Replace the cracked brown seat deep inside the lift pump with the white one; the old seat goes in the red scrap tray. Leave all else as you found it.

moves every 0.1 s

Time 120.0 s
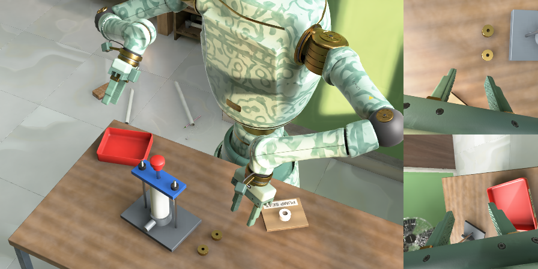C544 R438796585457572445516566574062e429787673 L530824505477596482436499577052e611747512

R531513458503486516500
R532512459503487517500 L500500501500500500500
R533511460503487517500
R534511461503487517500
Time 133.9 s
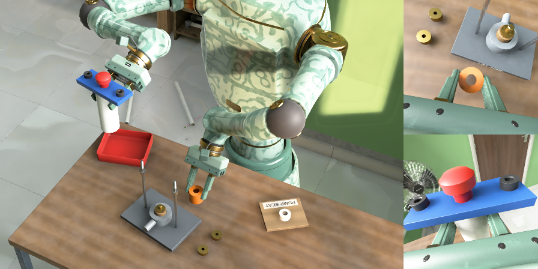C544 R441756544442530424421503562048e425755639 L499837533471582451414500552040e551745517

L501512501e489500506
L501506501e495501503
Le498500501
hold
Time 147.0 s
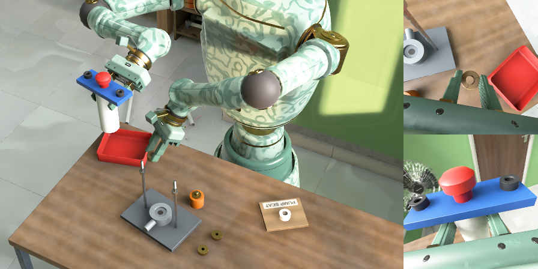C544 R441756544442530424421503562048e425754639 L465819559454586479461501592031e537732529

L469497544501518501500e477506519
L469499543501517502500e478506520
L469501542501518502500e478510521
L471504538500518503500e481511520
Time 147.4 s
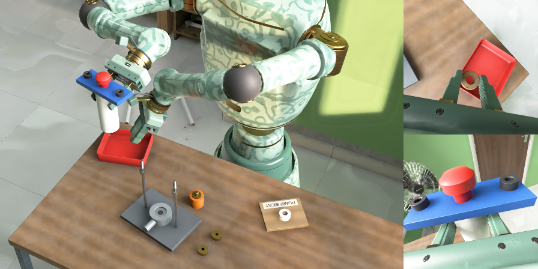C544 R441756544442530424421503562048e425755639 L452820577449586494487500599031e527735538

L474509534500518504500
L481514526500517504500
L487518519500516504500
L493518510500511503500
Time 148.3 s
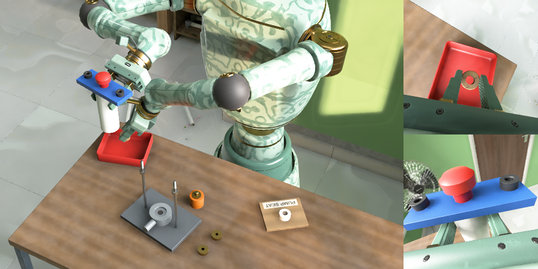C544 R441756545442530424421503562048e425755639 L444830588444583508513500599031e521747544

L501508500
L500516500
L500521501500500501500
L500521501
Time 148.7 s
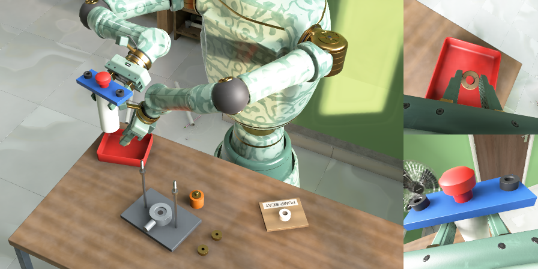C544 R441756545442530424421503562048e425755639 L443835588444583508513500599031e521752544

L501516500
L501510500
L501505500
L500502501
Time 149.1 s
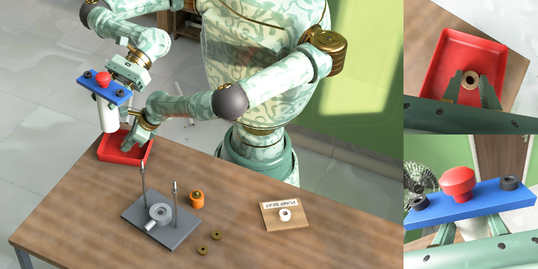C544 R441756544442530424421503562048e425755639 L444842588444582508513500599031e521757545

hold
hold
hold
L501500500500501500513
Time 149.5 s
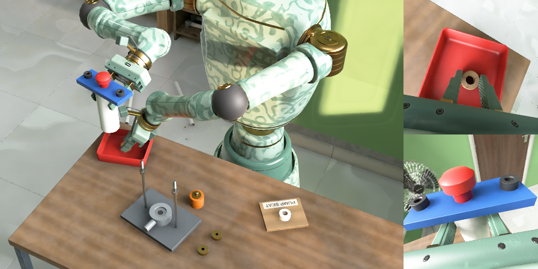C544 R441756544442530424421503562048e425755639 L444842588444582508514500599036e521757545

hold
hold
L500499501
L500488501e498488501
L500470501
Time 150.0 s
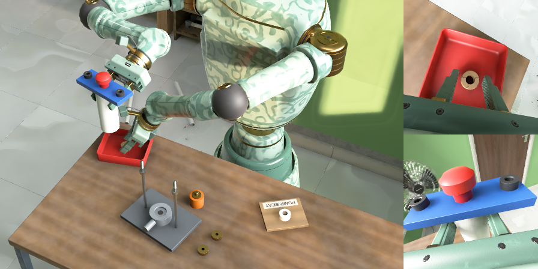C544 R441756544442530424421503562048e425755639 L444840588444582508514500599044e521755545

L506463497
L516470492
L528480485
L539486479e526482471
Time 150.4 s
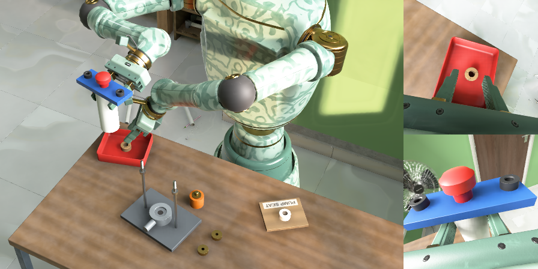C544 R441756545442530424421503562048e425755639 L450827585444582508514500599044e526744538

L546491475e531485469
L548495474e535489469
L549498473e539493470
L549500473e541496472
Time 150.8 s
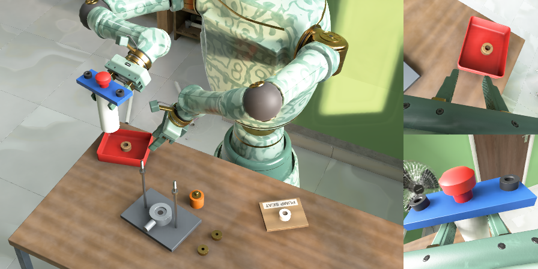C544 R441756544442530424421503562048e425755639 L470824573443582508514500599044e541739524

L549501474e547504472
L549502474e556514471
L550502473e566521473
L550503473e570524480
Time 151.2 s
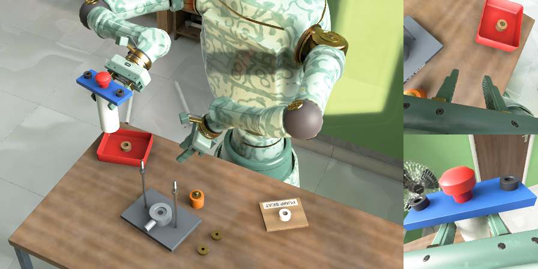C544 R441756545442530424421503562048e425755639 L491825561444582508514500599044e565744512

L548503473e573522488
L548504474e576521496
L549504474e578518505
L549503473e575509513
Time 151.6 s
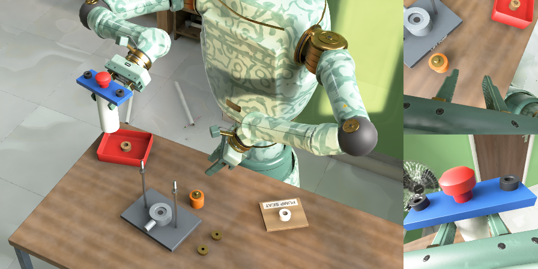C544 R441756544442530424421503562048e425755639 L512826550444582508514500599044e598752509

L549504473e572506521
L548504473499499500500e568503527
L548504474e564504534
L548503474
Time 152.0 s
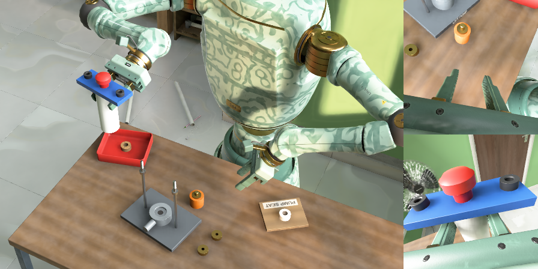C544 R441756544442530424421503562048e425755639 L533828538444582507514500599044e629754520

L549504473
L547504473
L547504473
L547504474e527499534
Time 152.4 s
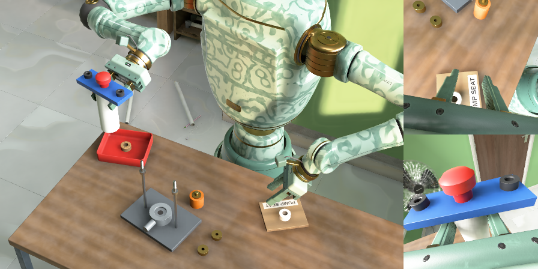C544 R441756544442530424421503562048e425755639 L553829526444582508513500599044e648754537

L540503478e519501527
L528502484e512502518
L516501491
L507500496
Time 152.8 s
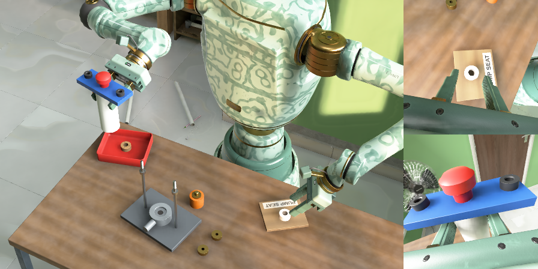C544 R441756545442530424421503562048e425755639 L566830519443582508514500599044e654754546

L503500499
hold
hold
hold
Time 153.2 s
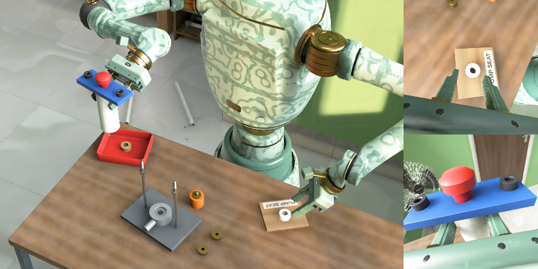C544 R441756544442530424421503562048e425755639 L567830518444582508514500599044e654754547

L496506504
L492513506500500499500
L490518506
L489518504
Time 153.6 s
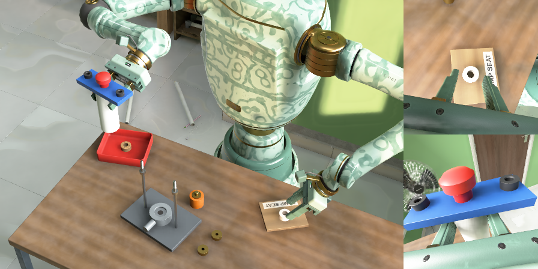C544 R441756544442530424421503562048e425755639 L563837520445583508514500599044e652754542

L491515503
L494510502
L496505502
hold
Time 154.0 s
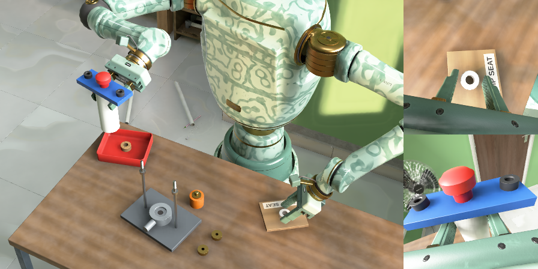C544 R441756544442530424421503562048e425755639 L561841521445583508514500599044e648754537

hold
hold
L500500500500500500484
hold
hold
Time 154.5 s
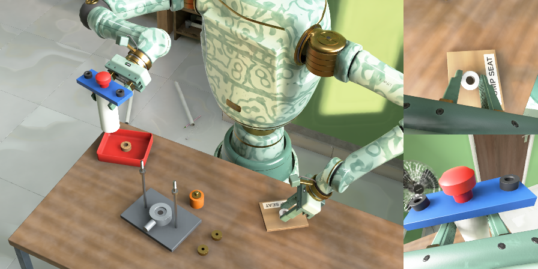C544 R441756545442530424421503562048e425755639 L561841521445583508514500599031e647754537

hold
L501495500500500500496
L501486500
L498481501499497500500
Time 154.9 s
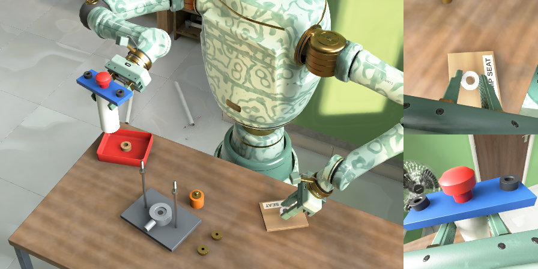C544 R441756544442530424421503562048e425755639 L561837521445583507513500599031e649754538

L493480501499492499500
L484481502501488498500
L473482505501485497500
L462484507500483497500
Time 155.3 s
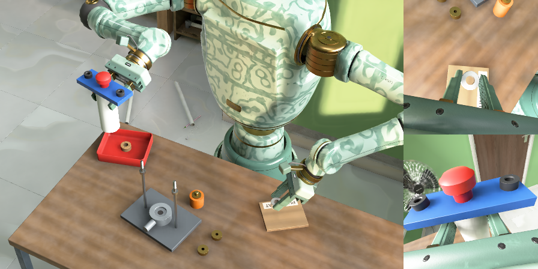C544 R441756545442530424421503562048e425755639 L554830522447585499497500600031e648754537

L455487508500483498500
L452491508500483499500
L451494508500484500500
L450495509500484500500
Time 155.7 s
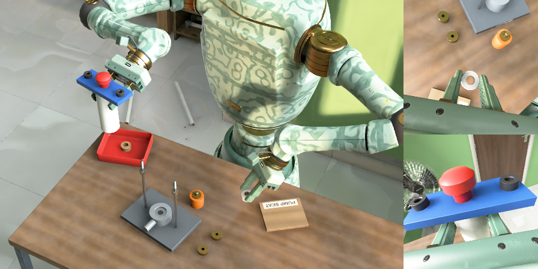C544 R441756544442530424421503562048e425755639 L531826525451586485470500595031e627754519

L450496508500484500500
L449498508499485500500
L450499507499486501500e428504485
L450499506499485502500e430503492
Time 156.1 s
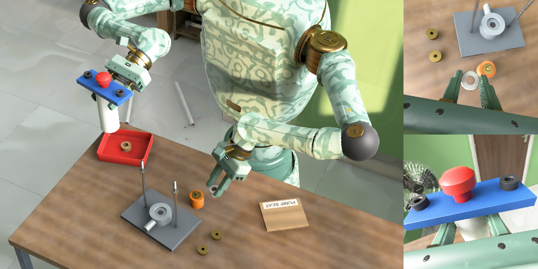C544 R441756544442530424421503562048e425755639 L511825528456586474452501588031e596756509

L450500504499485502500
L451501502499484502500
L453502498498483502500
L459503492498484502500e453505512
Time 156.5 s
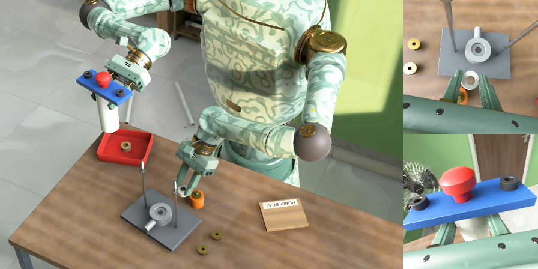C544 R441756544442530424421503562048e425755639 L488826529462584461430501571031e568759511

L467504487498486503500e465503511
L476506483499490503500e476499508
L482508479499495501500e484494505
L485506479e490492503
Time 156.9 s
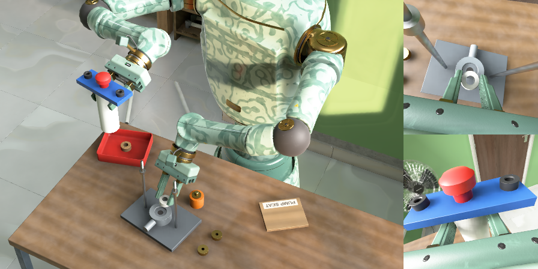C544 R441756544442530424421503562048e425755639 L477829521465582455421501561031e556758515

L490505485e494494502
L494502491e497497501
L498500496e499499501
L500500499
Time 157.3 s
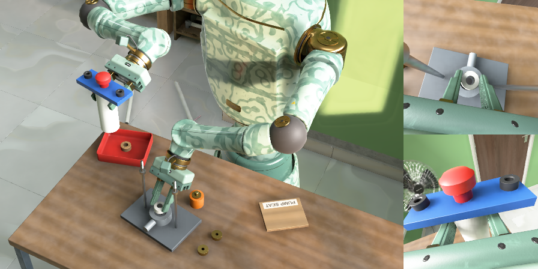C544 R441756544442530424421503562048e425755639 L474830517465582455421501562031e554757516

hold
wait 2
L501500500
hold
L501502501
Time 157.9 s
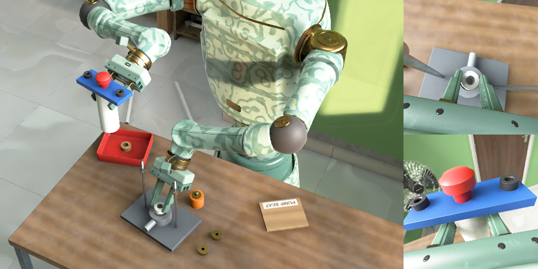C544 R441756544442530424421503562048e425755639 L474831517465582455421501562031e554757516

L501503501
L501504501
L501504500
L501504500
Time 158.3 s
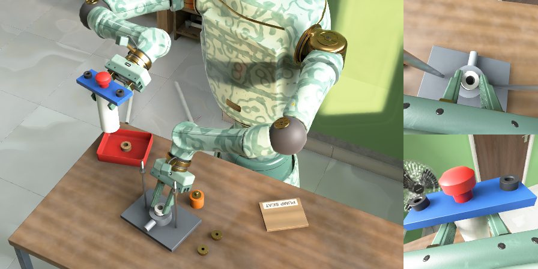C544 R441756544442530424421503562048e425755639 L474833517465582455421501562031e554758516

L501504501
L500504501
L500506500
L501499500
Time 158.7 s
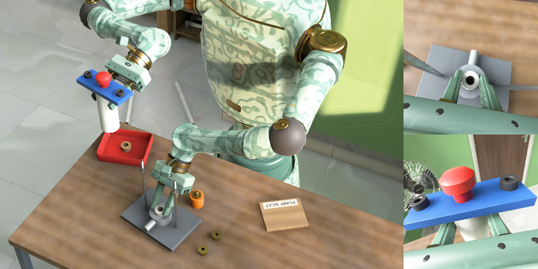C544 R441756545442530424421503562048e425755639 L474834517465582455421501562031e554759516

hold
L500500500
hold
hold
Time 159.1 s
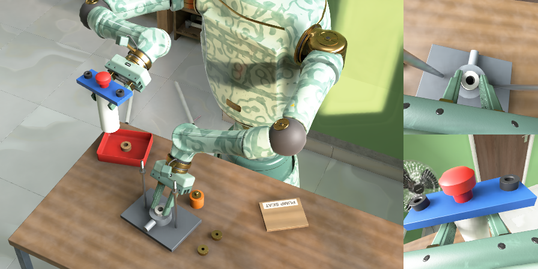C544 R441756545442530424421503562048e425755639 L475834517465582455421501562031e554759516

hold
L500499500500500500512
hold
hold
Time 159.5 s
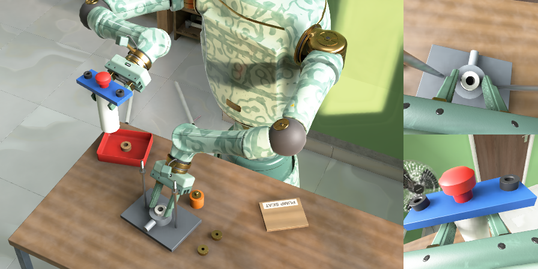C544 R441756544442530424421503562048e425755639 L474834517465582455421501562043e554759516

L504491505
L509479512
L517476518500499500500
L525480521500497500500
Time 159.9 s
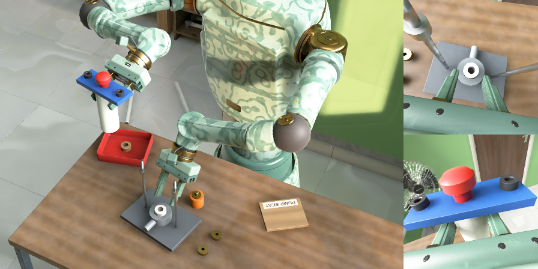C544 R441756545442530424421503562048e425755639 L480826523465582455421500561043e556755515

L531487523501496500500e508483496
L536493525501495500500e503480499
L538498526500495499500e502484499
L537501525500496499500e499488501
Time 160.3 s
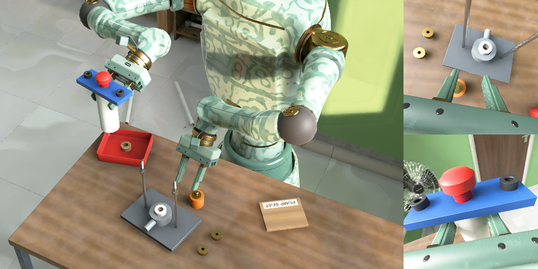C544 R441756545442530424421503562048e425755639 L495824533468582453417500556043e559748514

L531502519501496499500e497487502
L521501513500496500500e494488503
L512501508500497500500e494492503
L505500504
